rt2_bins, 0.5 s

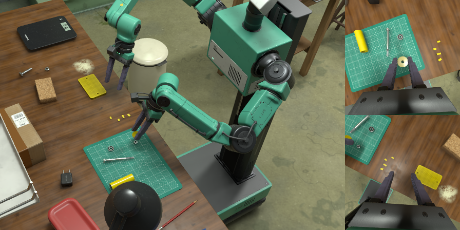R 506 -173 102, 36 15 -92, 38 -92 0, 49. L 528 48 68, 41 -10 -91, -24 -97 -1, 29. Camera 991 853 1236, -40 -53 -75, -85 52 9

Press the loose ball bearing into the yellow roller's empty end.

0 128 128 128 128 128 128 99 110 96 98 127 128 114 253
